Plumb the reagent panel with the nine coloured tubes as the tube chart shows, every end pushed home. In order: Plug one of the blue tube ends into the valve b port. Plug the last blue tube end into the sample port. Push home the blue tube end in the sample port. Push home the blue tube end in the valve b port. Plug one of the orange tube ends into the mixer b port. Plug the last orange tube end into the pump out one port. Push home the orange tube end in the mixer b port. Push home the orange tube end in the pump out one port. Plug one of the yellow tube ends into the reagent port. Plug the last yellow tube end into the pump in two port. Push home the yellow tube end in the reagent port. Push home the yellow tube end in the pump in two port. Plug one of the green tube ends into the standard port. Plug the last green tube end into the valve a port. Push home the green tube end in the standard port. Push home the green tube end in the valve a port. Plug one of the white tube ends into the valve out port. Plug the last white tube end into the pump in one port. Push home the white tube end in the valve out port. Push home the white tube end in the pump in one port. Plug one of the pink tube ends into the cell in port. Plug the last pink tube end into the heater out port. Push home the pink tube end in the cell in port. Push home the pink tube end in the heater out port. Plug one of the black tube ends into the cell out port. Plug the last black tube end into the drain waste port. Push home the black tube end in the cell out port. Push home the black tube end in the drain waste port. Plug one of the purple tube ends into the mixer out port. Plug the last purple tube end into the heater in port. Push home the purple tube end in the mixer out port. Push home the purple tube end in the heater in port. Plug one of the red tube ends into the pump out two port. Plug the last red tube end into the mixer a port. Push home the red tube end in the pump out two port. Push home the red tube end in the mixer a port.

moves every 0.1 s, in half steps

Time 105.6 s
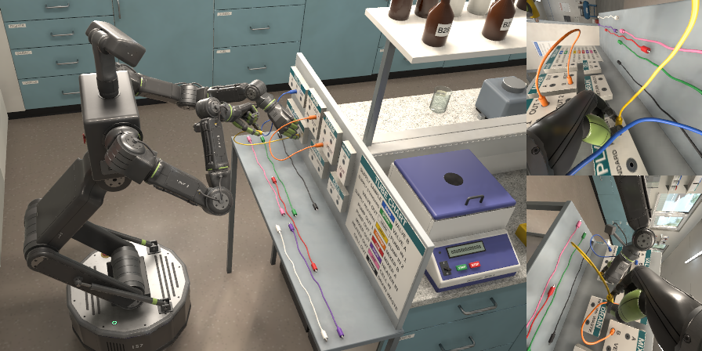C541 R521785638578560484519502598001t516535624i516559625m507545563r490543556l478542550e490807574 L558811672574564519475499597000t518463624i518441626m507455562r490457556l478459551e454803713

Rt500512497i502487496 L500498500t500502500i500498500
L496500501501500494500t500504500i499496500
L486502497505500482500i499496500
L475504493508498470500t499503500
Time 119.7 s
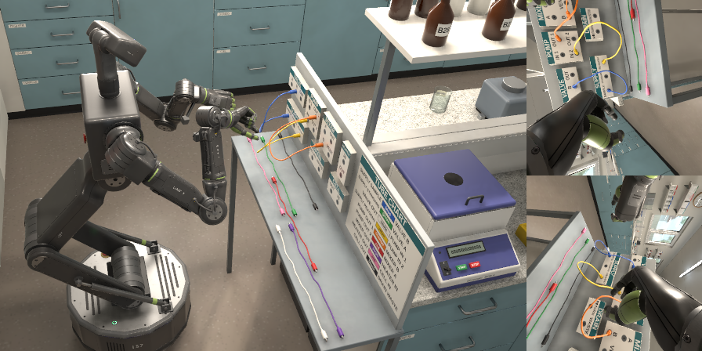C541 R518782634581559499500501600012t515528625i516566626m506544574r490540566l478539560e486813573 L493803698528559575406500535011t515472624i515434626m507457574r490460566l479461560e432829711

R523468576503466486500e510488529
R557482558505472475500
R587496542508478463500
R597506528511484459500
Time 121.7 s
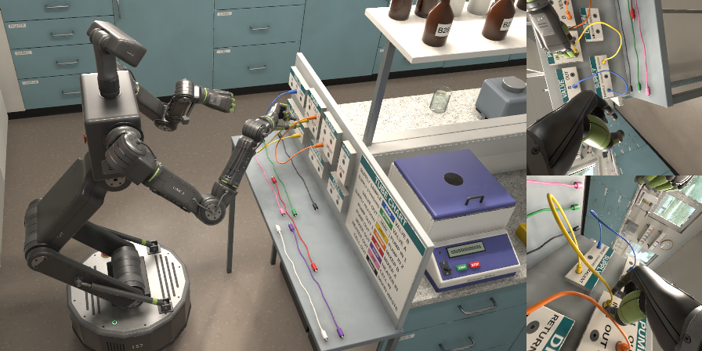C541 R554787656593525527472501596012t515528625i516567626m506544574r490540566l478539560e483817573 L493803699528559575406500535011t515472624i515434626m507457574r490460566l479461560e432829711

hold
R502496499t500507500i500495500
R509496499498502501500
Rt500507500i500495500
R500496500500500500500t499504499i500494500
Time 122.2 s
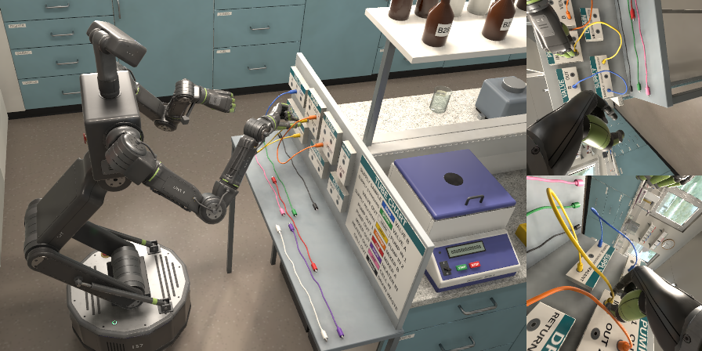C541 R556786656593526526473502596004t515534625i516562626m506544574r490540566l478539560e484816574 L493803698528559575406500535011t515472624i515434626m507457574r490460566l479461560e432829711

Rt500503499i500497499
Rt500508498i501493498m500500498r500501499l501501499
Rt500502499i500497499m500499500r500501500l501500500
Rt500505499i501494499m500500499r500500499l500500499
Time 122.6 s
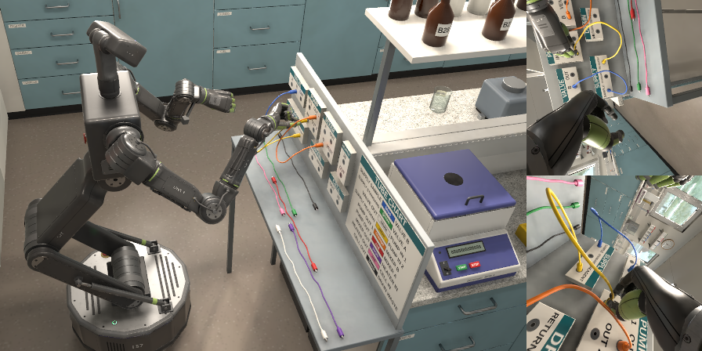C541 R556786656593525526473501596000t515539624i516557625m506544573r490541565l479539559e484816574 L493803698528559575406500535011t515472624i515434626m507457574r490460566l479461560e432829711

R501498504m500500497r500500497l500500498
R506496508t501506498i501494498m500500497
R512498507t500505498m500500497r500500497l501501497
R516502506m500500497r500500497
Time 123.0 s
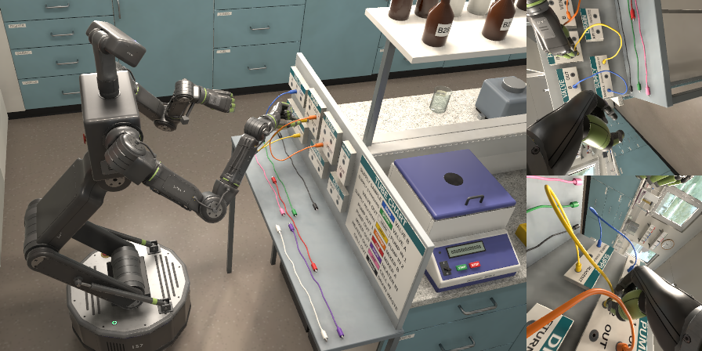C541 R556786657593525526472501596000t516539624i516555624m506544571r490540563l479539557e485815574 L492803698529559575406500535011t515472624i515434626m507457574r490460566l479461560e432829711

Rt500507498i501494498m500500497l501501498
R513502501t500509497i501493498m500500497r500500497l500500498
Rt500511497i501491498m500500497l500500498
Ri501491497m500500497r500501497l500500498
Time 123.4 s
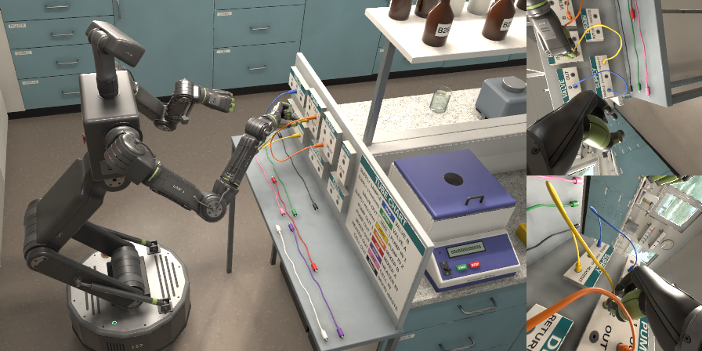C541 R557786657593525527472501596000t516538624i516555625m506544567r490540560l479540554e485815575 L492803698529559575406500535011t515472624i515434626m507457574r490460566l479461560e432829711

Rm500500497l500501498
Rt500510497i501492497m500500497r500501498l500501498
Rt500508498i501493498m500501498r500501498
Ri501494498m500501498l500501499
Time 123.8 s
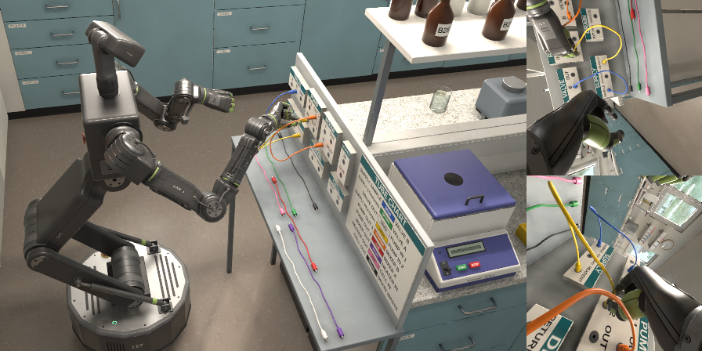C541 R557786657593525527472501596000t516539624i516555625m507544564r490541557l478541552e485815575 L492803698529559575406500535011t515472624i515434626m507457574r490460566l479461560e432829711

Rt500507498r499501499l500501499
Rt500505498i501495498r499501500
R512504499t500504499i500497499m500500502r500501501l501499501
R513506498m500499503r500500502l501499502
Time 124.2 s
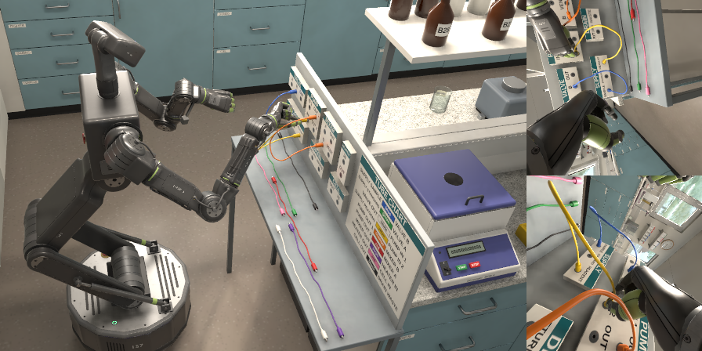C541 R557786657593525527472501596000t516539624i516556625m507545563r490542556l478542551e485815575 L492803698529559575406500535011t515472624i515434626m507457574r490460566l479461560e432829711

R519506499t500508498i501493498
R524506500t501510497i502491497m499500500r499500500l500501500
R526504502m500501498r500501499
R528504502i501491497r500501498l500501498
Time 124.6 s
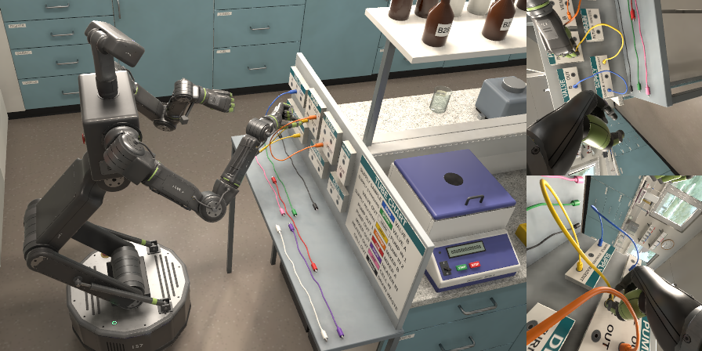C541 R558787657593525527472501596000t516539624i517556625m506545565r490542558l478542552e485815575 L492803698529559575406500535011t515472624i515434626m507457574r490460566l479461560e432829711

Rt500509497
hold
hold
hold
hold
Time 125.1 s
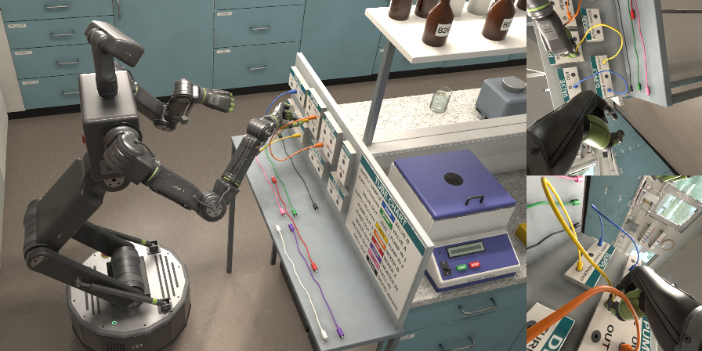C541 R558787657593525527472501596000t516539624i516555624m507545563r490543556l478542551e485815575 L492802698529559575406500535011t515472624i515434626m507457574r490460566l479461560e432829711

R520504501t500510497m500500499 L506504501500498500500
R514502500t500508498i501493498m500500501r500500501l500499501 L513524491500490500500
R507500500t500501499i500500499m500501503r500499502l500500503 L524548481500482500500
R502498499500500500500t499493500i499506500m500497507r500499505l501498506 L531568471500476500500
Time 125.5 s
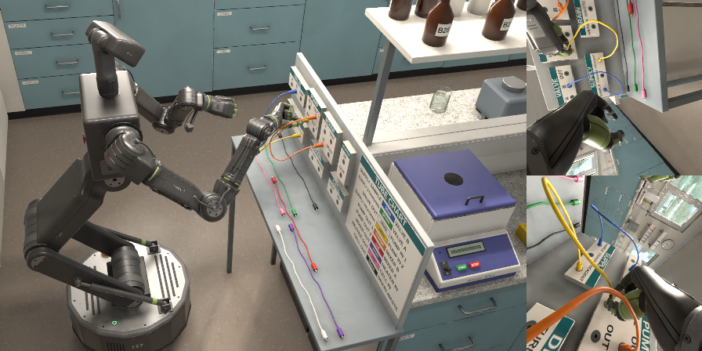C541 R558787657593525527472501596000t516538624i516556624m507545565r490542558l478542553e485815575 L495810696521559578404500526011t515472624i515434626m507457574r490460566l479461560e431831709

R498496497t499491500i499508501m500499506r500498508l501498507 L533578467500472500500
R487494495t499490501i499509502 L540576470500470500500
R474490491t500495500i499507501m500500502l500499503 L547566477499470498500
R456478482499500503500t500499500i499502500m500500502r500500502 L560546493499472498500
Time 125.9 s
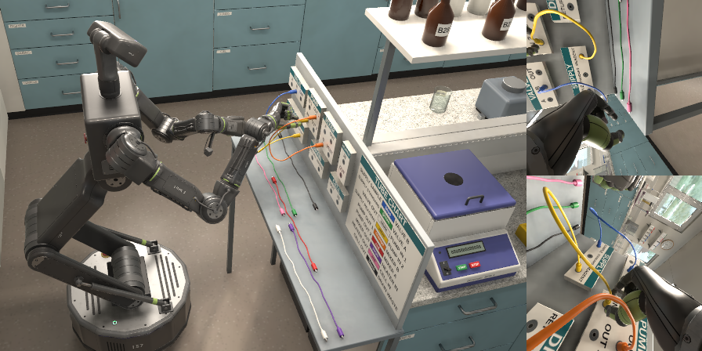C541 R555785656593526527472501596010t515529624i515565626m507544571r490541565l478539559e485815573 L504826690503559581400500504011t515472624i515434626m507457574r490460566l479461560e432834699

R439468474499502503500i500499500 L576530508501474497500
R424464467499506506500m499500502e493506490 L585516522501476497500e552464477
R413466465498512511500m499500502e496504501 L589510527498480497500e561450490
R401472466496518519500e503496512 L581506527498484497500e561442504
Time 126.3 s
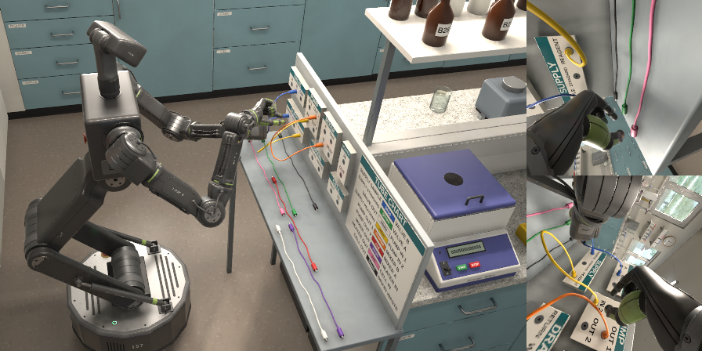C541 R538779648592532521478501597009t515530624i515564626m506543573r490541566l478539559e483816571 L522830694490559580401501487011t515472624i515434626m507457574r490460566l479461560e442826693

R397480464495524525500m500500502e510490522 L565504524498486497500e554444509
R413492455496528522500 L535498515499492498500e531466506
R434504443498532521500 Le509488503
R465522424500536517500
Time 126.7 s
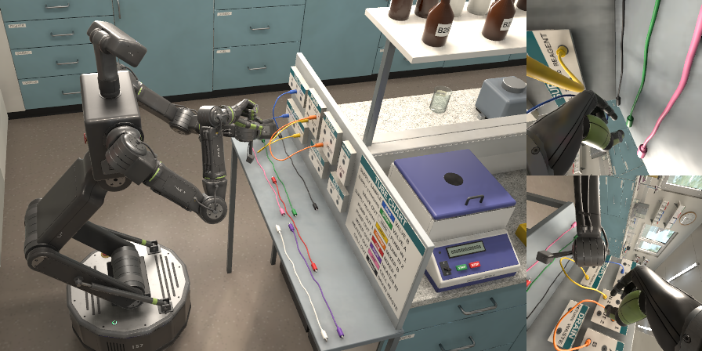C541 R521779637589546501499500600009t515530624i515564626m506543574r490541566l478539559e485815573 L529830697486559579402501482011t515472624i515434626m507457574r490460566l479461560e450819694

R493538408501538512500
R510548401502538511500
R511550400502538511500
R513548402501538509500e452532441 L498498501
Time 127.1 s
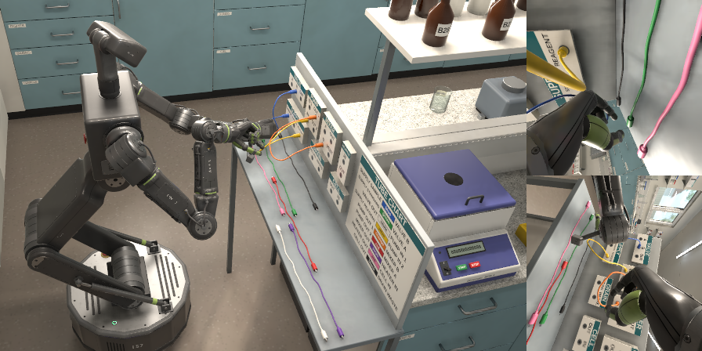C541 R523790614582553478527499596009t515530624i515564626m506543574r490541566l478539559e478821561 L529830696487559579402502482011t515472624i515434626m507457574r490460566l479461560e450819694

R513548402501538509500e449530443
R513548402503538508500e446526442
R515552405503540508500e445522448
R515560422502540506500e443524464
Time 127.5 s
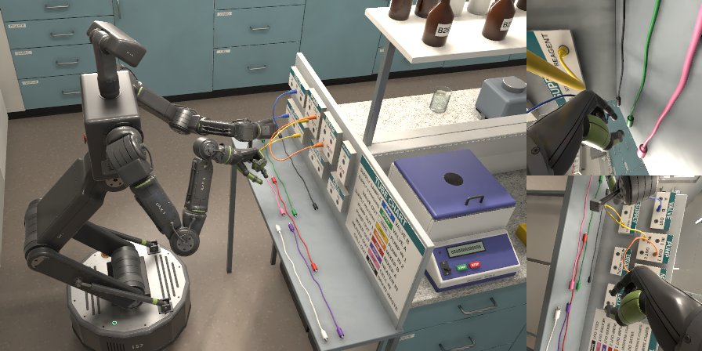C541 R526801592569558457553499585009t515530624i515564626m506543574r490541566l478539559e466827549 L529830696487559579402502482011t515472624i515434626m507457574r490460566l479461560e450819694

R517572447501540504500e445528484
R522588475499540503500e452536511
R527598501498542501500e463538535
R541588518498542501500
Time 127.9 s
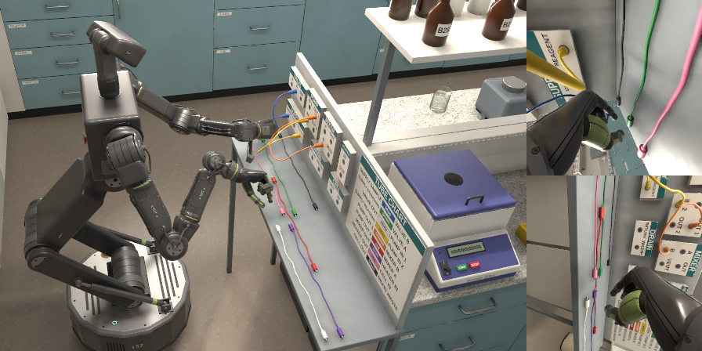C541 R531821587552560439576501565009t515530624i515564626m506543574r490541566l478539559e455834550 L529830697487559579402502482011t515472624i515434626m507457574r490460566l479461560e450819694

R561568526498542501500
R585544532498542504500
R598522537498542504500
R594506538498538504500
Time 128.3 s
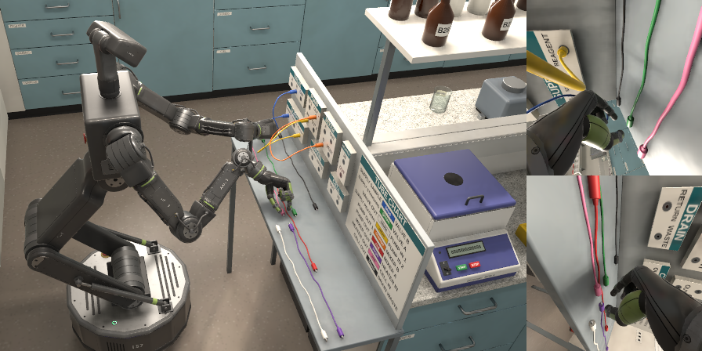C541 R549830592528560425593504537009t515530624i515564626m506543574r490541566l478539559e465834569 L529830697487559579402502482011t515472624i515434626m507457574r490460566l479461560e450819694

R578500532497530502500
R545498520498516501500
hold
hold
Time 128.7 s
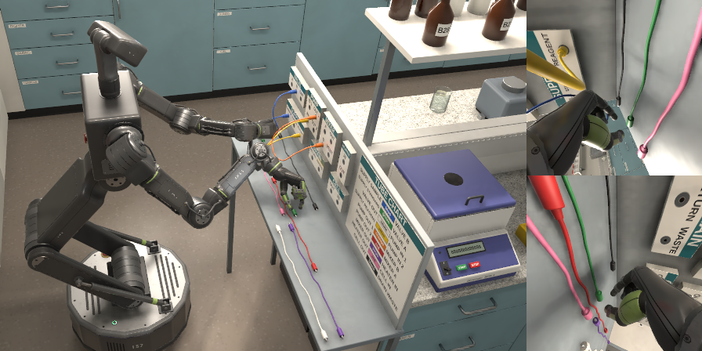C541 R556831595519559421596505527009t515530624i515564626m506543574r490541566l478539559e473828580 L529830697487559579402502482011t515472624i515434626m507457574r490460566l479461560e450819694

hold
R499496503
hold
L501498502
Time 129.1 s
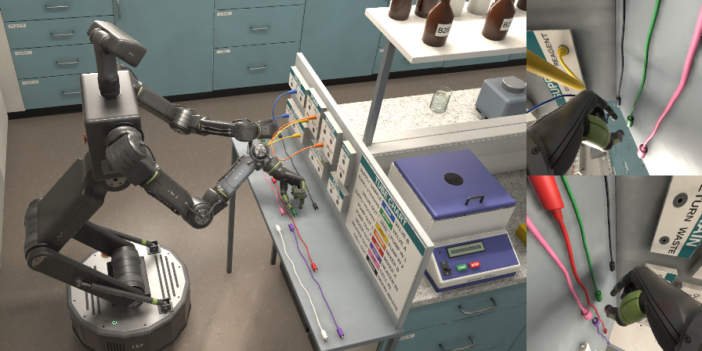C541 R557831595519559422596505527009t515530624i515564626m506543574r490541566l478539559e473828580 L529830697486559579402502482011t515472624i515434626m507457574r490460566l479461560e450819694

hold
hold
hold
R497510499502502496500e500500490 L499508498500492500500
R497524499503506493500e497504488 L498518497498486501500e511488488
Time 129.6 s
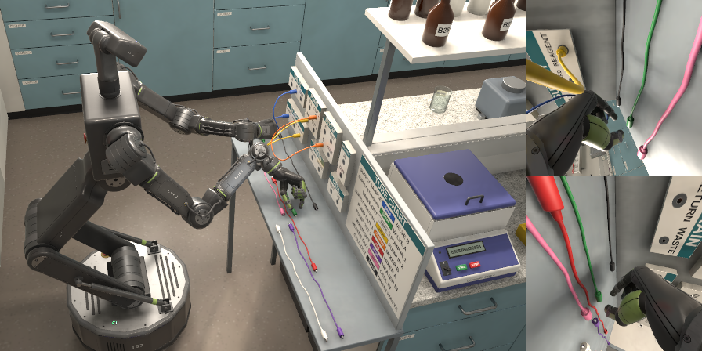C541 R556831595520559422596504527009t515530624i515564626m506543574r490541566l478539559e473828579 L529831697485559579402502480011t515472624i515434626m507457574r490460566l479461560e450818693

R497528499501504494500 L498522497498488501500e511488495
R498522501 L499522498e506494501
R498514501499496496500 L497518499e502496503
R498506501500492493500 L497512502e502496506
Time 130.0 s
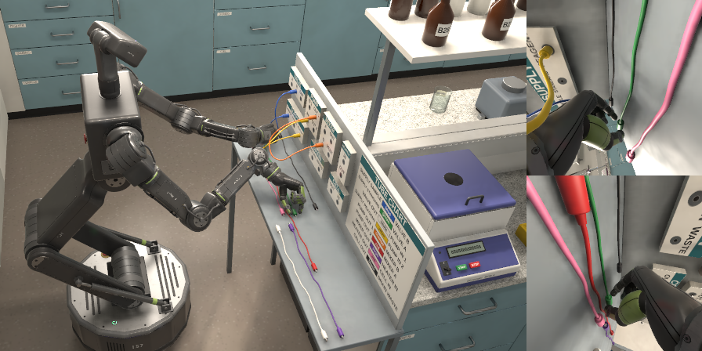C541 R557837595521559422596501526009t515530624i515564626m506543574r490541566l478539559e471830577 L529836696480560578403501475011t515472624i515434626m507457574r490460566l479461560e451817693

R498502501501494494500
hold
Lm499499500
hold
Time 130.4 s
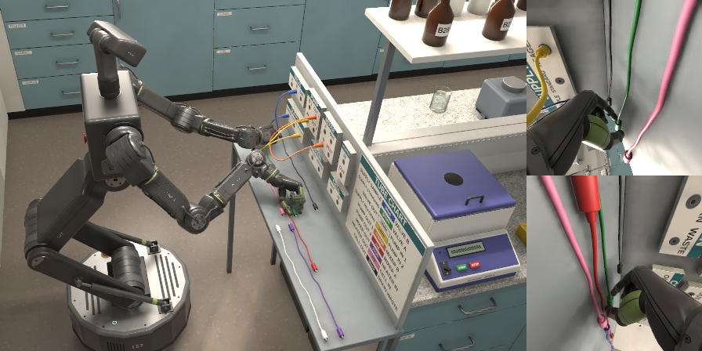C541 R557837595524559423596498529009t514530624i515564626m506543574r490541566l478539559e470830576 L529837696480560578403501475011t515472624i515434626m506457574r490460566l479461560e451817693

hold
Rt501500501
L497498499
L494498499
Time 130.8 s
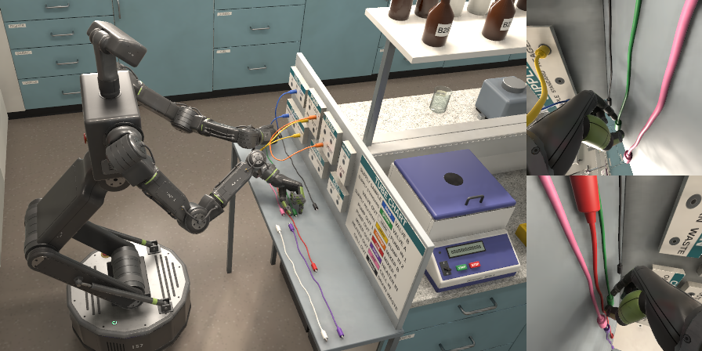C541 R557837595524559423596498529009t514530625i515564626m506543574r490541566l478539559e470830576 L529837696480560578403501475012t515472624i515434626m506456574r490460566l479461560e451817693

hold
Rt502500500 Li500501500
hold
Lm501500500
R496498501500498500500t501507500i501494500 L498498501500498500500t500495500i501506500
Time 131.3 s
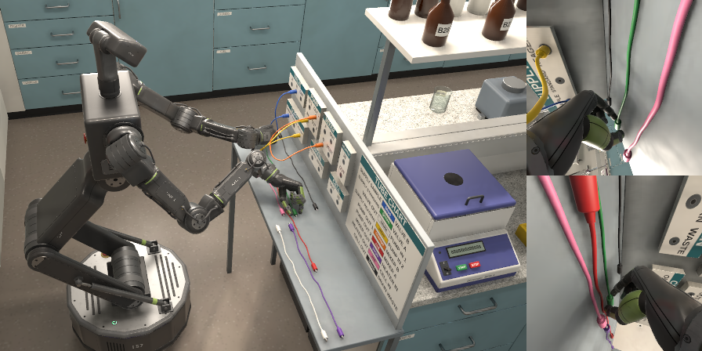C541 R557837595524559423596498529009t515530625i515564626m506543574r490541566l478539559e470830576 L529837696481560578403501475011t515472624i515435626m506456574r490460566l479461560e451817693

R493496500500496500500 L497498499e507492503
R493496500i500493500 Li500506500
Rt500503499i500497499 Lt500496500i500506500m499500500
Rt501507497i501492497m500500499 Lt500496500i500506500
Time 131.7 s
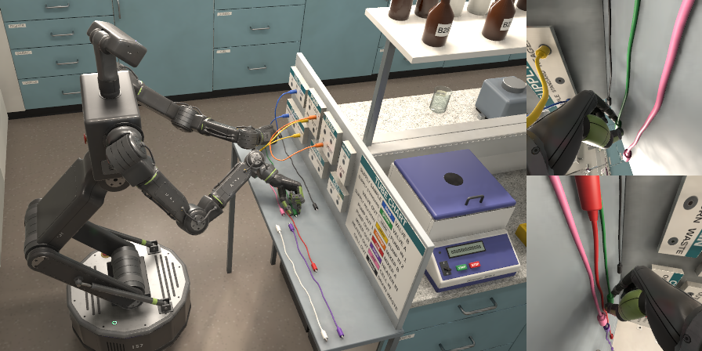C541 R556837595526559423595498531003t515534625i515560626m506543574r490541566l478539559e470831575 L529837695480560578403501474004t515467624i516441626m507456574r490460566l479461560e452816694

Rt501512496i502488496m500500497r500500497l501500497 Lt500497499i501505498
Rt501515495i502486495 Lt501490497i502511496m500500498r500500498l500499498
Rm500500497r500500497 Lt502485495i503516494m500500497r500500497l501500497
Rm500500497r500500497l501501498 Lt502484496
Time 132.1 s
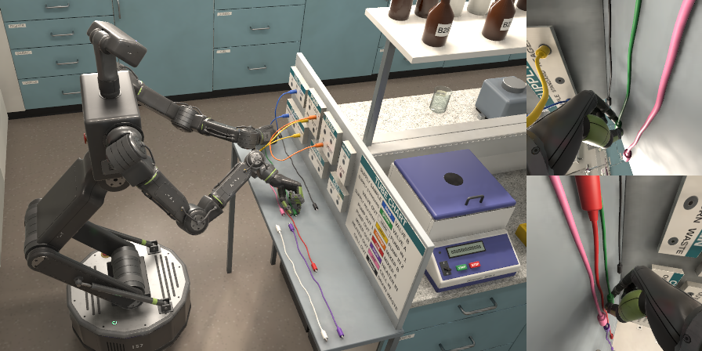C541 R556837595526559423595498531001t515535625i516558626m506544572r490541563l479539557e469831575 L529837695480560578403501474002t515467624i516443626m506456573r490460565l479461558e452816694

Rm500500497l501501498 Lm500500497r500500497l501500497
Rm500500497r500500497l500501498 Li502515495m500500497r500500497
Lt502485495m500500497l500500498
R497494502500498500500m500500497r500500497l500500498 L497494499m500500497r500500497l500500498
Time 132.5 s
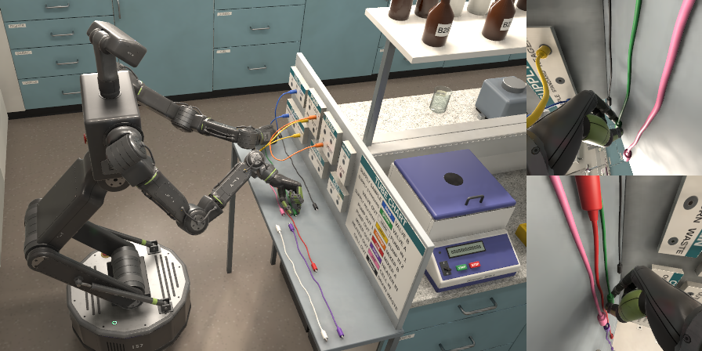C541 R556837595526559423595498531001t515535625i516558626m506544568r490541560l479540554e469831575 L529837695480560578403501474002t514466625i516443626m506456569r490460562l479461555e452816694

R496488501500496500500 L497488499500504500500e502492511
R492476498500490500500m500500497r500501497l500501498 L493476497500512500500t502485495i503516494m500500497r500499497l500499498e500494524
R484464499500480500500 L487464495500520500500
R480458499500472500500t502514495m500500497l500501499 L483458492500528500500m500500497r500499497l500499498
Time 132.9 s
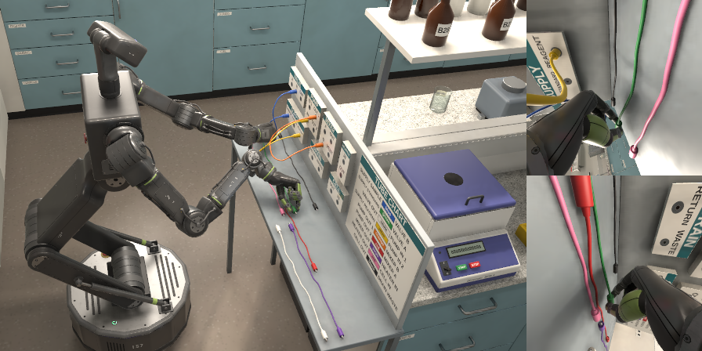C541 R555833595532559426592499538001t515535625i516558626m506544565r490541557l478541552e469831572 L528832695486560579402501482002t514466625i516443626m506456566r490459559l479460553e451816698

R480456499500470500500 L482458491500530500500
R484468499500478500500m500501498r499501499l500501499 L485470493500522500500m500500497r500499498
R493486500500490500500 L493484497500510500500m500499498l500499499
R498496501
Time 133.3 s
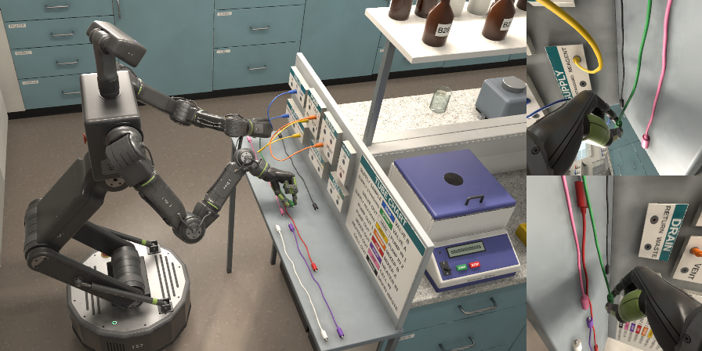C541 R552827595543559432585499553002t515535624i516558626m506545563r490542556l478542551e468831566 L526826693499560580400501498002t514466625i517443626m506455563r490458557l478459551e449816704

Lr500498499
hold
hold
hold
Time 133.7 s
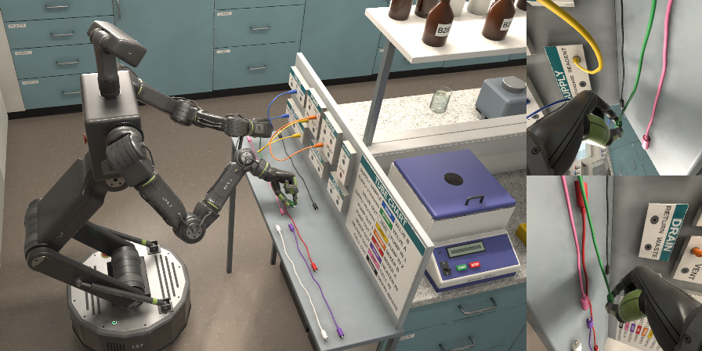C541 R553827595543559432585499553002t515535624i516558626m506545563r490542556l478542551e468831566 L526826693499560580400501498002t514466625i517443626m506455563r490457556l478458551e449816704

R497496502
hold
R498496501
hold
hold
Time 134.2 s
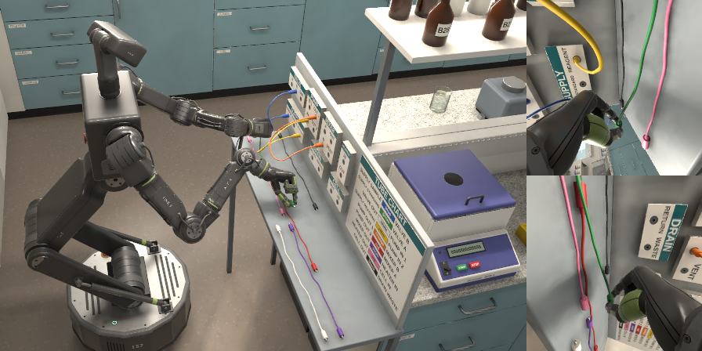C541 R553827595543559432585499553002t515535624i516558626m506545563r490542556l478542551e468831566 L526826693499560580400501498002t514466625i517443626m506455563r490457556l478458551e449816704

R472488498500494500500 L472488488498506501500
R446476496498488501500 L446478474498512501500
R427468497498484501500 L426470466500516500500
R421464505498480501500 L421464467501520502500
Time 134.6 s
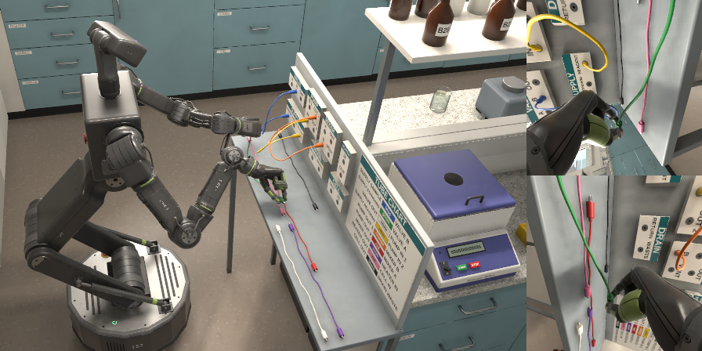C541 R541822595549559436580499561002t515535624i516558626m506545563r490542556l478542551e464832561 L515822687507560580400501508002t514466625i517443626m506455563r490457556l478458551e446819706

R425464529498476504500 L434460478501524502500e486502526
R437464553498470504500 L450458491501528502500e489494534
R446462576498466501500 L465456502499532503500
R451462587500464500500 L475452510499534503500
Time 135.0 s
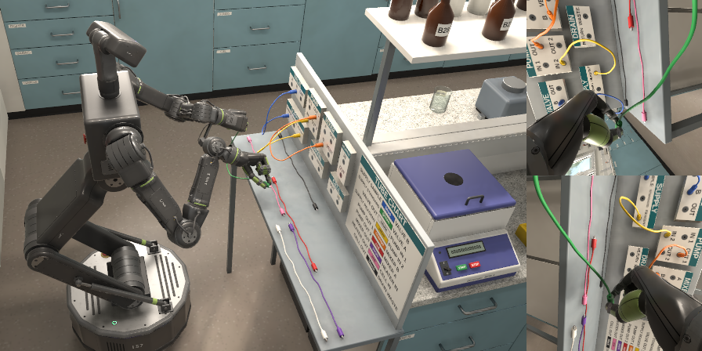C541 R529814608562559448564501577002t515535624i516558626m506545563r490542556l478542551e464833562 L506813685524560576405499530002t514466625i517443626m506455563r490457556l478458551e443819713

R453460590500462500500 L479450512500536500500
R453462590500462500500 L478452510500536500500
R457466593500464500500 L482450510500532500500
R460474593501464502500 L487446509500528500500
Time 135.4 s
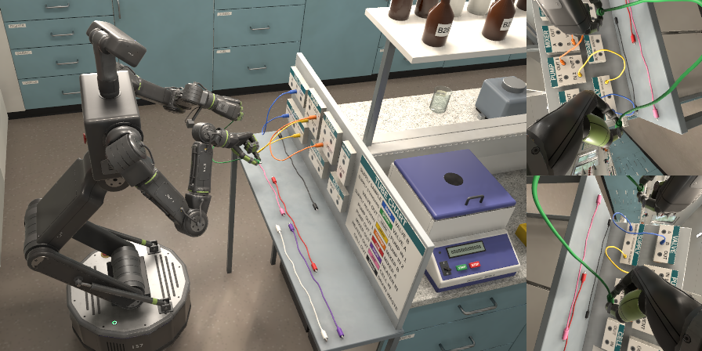C541 R520807629574559467540501592002t515535624i516558626m506545563r490542556l478542551e469831572 L503802687542560568415500553002t514466625i517443626m506455563r490457556l478458551e440816722

R464488595501462502500 L494442509500522500500
R467500598500460500500e515486526 L501440509500518500500
R470508598500462500500e522480514 L503438508500514500500
R472510597501462502500e527476511 L506436508500512500500
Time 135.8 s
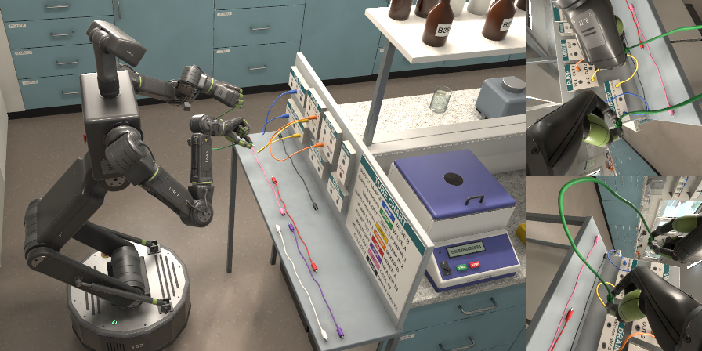C541 R514808651580560489513502599002t515535624i516558626m506545563r490542556l478542551e473828580 L504789689551560562423500564002t514466625i517443626m506455563r490457556l478458551e442809726

R475512597501462502500e530472511 L507436507500512500500
R481512596500462500500e536464507 L506440505500512500500
R503510583501466502500e533466506 L503450505500510500500
R534506567501472502500 L502462503500508500500
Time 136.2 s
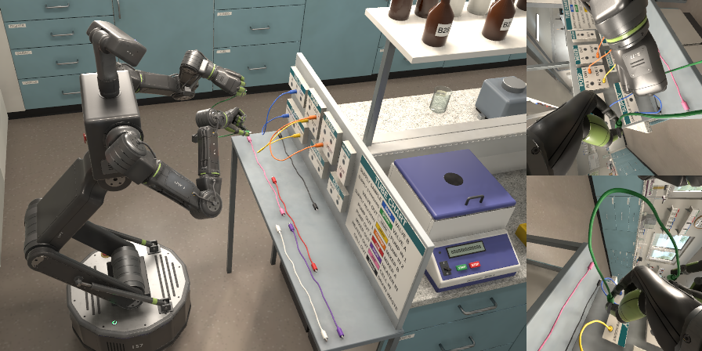C541 R513810671579560509487503599002t515535624i516558626m506545563r490542556l478542551e480821582 L505778690556560557428499570002t514466625i517443626m506455563r490457556l478458551e446802727

R567502548501478502500 L501480502
R593500536501482502500 L500490500
R605500530502484503500
R606498527501488502500
